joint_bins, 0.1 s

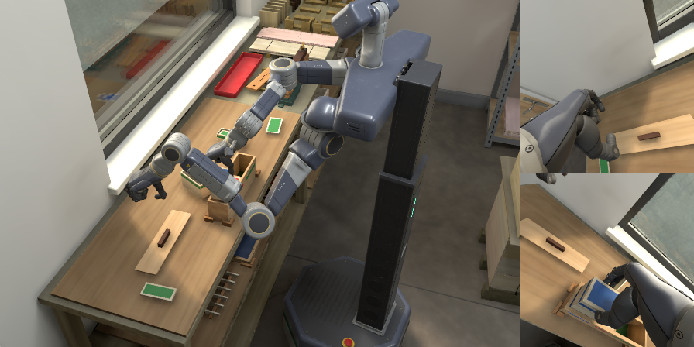R joints -31 87 -90 62 53 -85 86, 414 258 982, -5 -1 -100, 99 16 -5, 51, tips 14 12 124, 23 78 125, 6 78 125, -10 43 56, -22 42 51. L joints 65 57 -40 87 34 -91 11, 513 502 1030, 0 0 -100, -91 -42 0, 29, tips 16 -16 107, 16 -77 107, 6 -44 74, -10 -40 66, -21 -39 60. Torso joints 599. Base. Camera -362 1368 2117, 37 -67 -64, -88 -48 -2

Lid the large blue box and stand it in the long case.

128 130 125 128 131 130 129 94 128 128 128 128 128 128 128 128 128 128 128 128 128 128 128 128 129 128 128 128 127 128 77 128 128 128 128 128 128 128 128 128 128 128 128 128 128 128 127 128 128 128
